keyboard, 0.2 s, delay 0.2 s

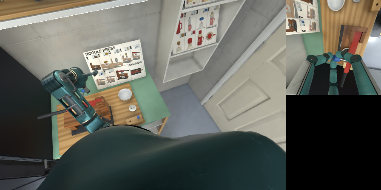R -317 578 370, -11 98 18, -14 16 -98, 12, tips 0 -11 152, 14 8 153, -14 8 154. Base. Camera 890, 0 87 50, 100 0 0

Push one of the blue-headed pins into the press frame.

> a18 f15 w10 k6 q6 x12
